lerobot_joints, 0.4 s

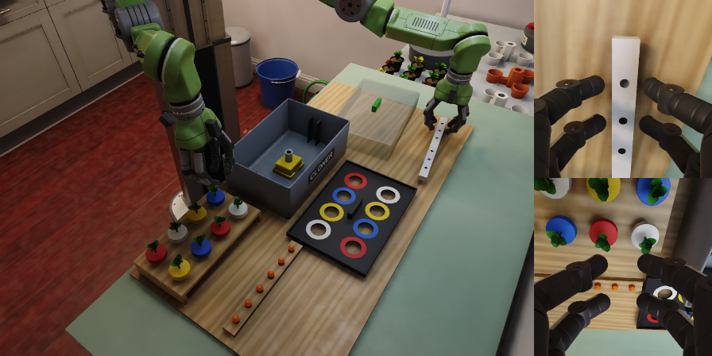R joints 6 -13 94 28 145 122 14, 561 -213 200, 18 11 -98, -49 87 0, 23, tips 18 -19 147, 18 20 147, -18 19 146, -18 -19 146. L joints 30 42 18 26 147 104 -31, 581 484 47, -1 0 -100, 85 52 -1, 29, tips 18 22 146, 18 -23 147, -18 -22 146, -18 23 146. Torso joints 801. Base. Camera 1131 -403 774, -62 34 -71, 51 86 -3
{"right_j1.pos": 5.7, "right_j2.pos": -13.2, "right_j3.pos": 94.2, "right_j4.pos": 27.7, "right_j5.pos": 145.2, "right_j6.pos": 122.1, "right_j7.pos": 14.4, "right_grip.pos": 18, "right_thumb_x.pos": 18.4, "right_thumb_y.pos": -19.4, "right_thumb_z.pos": 146.8, "right_index_x.pos": 18.4, "right_index_y.pos": 19.6, "right_index_z.pos": 146.5, "right_middle_x.pos": -18.4, "right_middle_y.pos": 19.3, "right_middle_z.pos": 146.2, "right_ring_x.pos": -18.4, "right_ring_y.pos": -19.4, "right_ring_z.pos": 146.1, "left_j1.pos": 29.9, "left_j2.pos": 41.5, "left_j3.pos": 18.3, "left_j4.pos": 26.0, "left_j5.pos": 147.4, "left_j6.pos": 104.1, "left_j7.pos": -31.2, "left_grip.pos": 23, "left_thumb_x.pos": 18.4, "left_thumb_y.pos": 22.0, "left_thumb_z.pos": 146.1, "left_index_x.pos": 18.4, "left_index_y.pos": -22.7, "left_index_z.pos": 147.0, "left_middle_x.pos": -18.4, "left_middle_y.pos": -22.2, "left_middle_z.pos": 146.5, "left_ring_x.pos": -18.4, "left_ring_y.pos": 22.5, "left_ring_z.pos": 146.4, "t1.pos": 801.4, "forward.pos": 0.0, "left.pos": 0.0, "turn_left.pos": 0.0}

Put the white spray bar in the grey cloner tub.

{"right_j1.pos": 5.8, "right_j2.pos": -13.3, "right_j3.pos": 94.2, "right_j4.pos": 27.8, "right_j5.pos": 145.2, "right_j6.pos": 122.2, "right_j7.pos": 14.4, "right_grip.pos": 19, "right_thumb_x.pos": 18.4, "right_thumb_y.pos": -19.6, "right_thumb_z.pos": 146.9, "right_index_x.pos": 18.4, "right_index_y.pos": 20.0, "right_index_z.pos": 146.4, "right_middle_x.pos": -18.4, "right_middle_y.pos": 19.7, "right_middle_z.pos": 146.3, "right_ring_x.pos": -18.4, "right_ring_y.pos": -19.7, "right_ring_z.pos": 146.2, "left_j1.pos": 29.9, "left_j2.pos": 42.5, "left_j3.pos": 16.2, "left_j4.pos": 25.6, "left_j5.pos": 148.6, "left_j6.pos": 101.7, "left_j7.pos": -30.1, "left_grip.pos": 23, "left_thumb_x.pos": 18.4, "left_thumb_y.pos": 22.1, "left_thumb_z.pos": 146.1, "left_index_x.pos": 18.4, "left_index_y.pos": -22.7, "left_index_z.pos": 147.0, "left_middle_x.pos": -18.4, "left_middle_y.pos": -21.8, "left_middle_z.pos": 146.8, "left_ring_x.pos": -18.4, "left_ring_y.pos": 22.1, "left_ring_z.pos": 146.7, "t1.pos": 801.4, "forward.pos": -0.1, "left.pos": 0.0, "turn_left.pos": 0.0}
